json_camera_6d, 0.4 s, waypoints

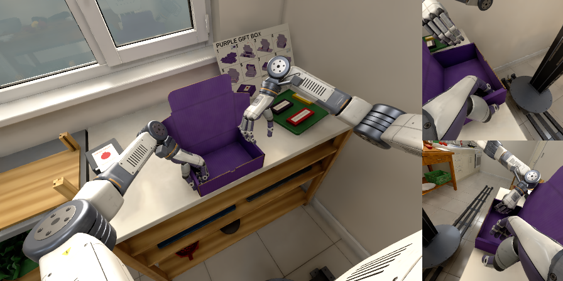R 170 -13 655, 24 89 40, -92 34 -21, 50, tips 15 14 125, 21 79 125, 4 79 125, -12 80 121, -28 82 109. L -46 152 642, 14 95 27, -95 20 -23, 4, tips 16 -39 123, 22 -58 125, 4 -57 124, -13 -55 120, -27 -56 109. Base. Camera 1440, -9 -69 -72
{"right": {"position": [0.170, -0.013, 0.655], "rotation": [0.318, 0.314, -0.895, -0.918, 0.337, -0.208], "gripper": 0.050, "thumb": [0.015, 0.014, 0.125], "index": [0.021, 0.079, 0.125], "middle": [0.004, 0.079, 0.125], "ring": [-0.012, 0.080, 0.121], "little": [-0.028, 0.082, 0.109]}, "left": {"position": [-0.046, 0.152, 0.642], "rotation": [0.272, 0.227, -0.935, -0.952, 0.205, -0.228], "gripper": 0.004, "thumb": [0.016, -0.039, 0.123], "index": [0.022, -0.058, 0.125], "middle": [0.004, -0.057, 0.124], "ring": [-0.013, -0.055, 0.120], "little": [-0.027, -0.056, 0.109]}, "base": [0.000, 0.000, 0.000]}

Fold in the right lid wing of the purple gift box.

{"right": {"position": [0.220, -0.086, 0.694], "rotation": [0.275, 0.452, -0.848, -0.953, 0.246, -0.178], "gripper": 0.049, "thumb": [0.015, 0.014, 0.125], "index": [0.021, 0.079, 0.125], "middle": [0.004, 0.079, 0.125], "ring": [-0.012, 0.079, 0.122], "little": [-0.028, 0.082, 0.109]}, "left": {"position": [-0.047, 0.156, 0.647], "rotation": [0.274, 0.219, -0.937, -0.952, 0.202, -0.231], "gripper": 0.000, "thumb": [0.015, -0.073, 0.104], "index": [0.020, -0.039, 0.117], "middle": [0.004, -0.051, 0.122], "ring": [-0.013, -0.054, 0.120], "little": [-0.027, -0.057, 0.109]}, "base": [0.000, 0.000, 0.000]}
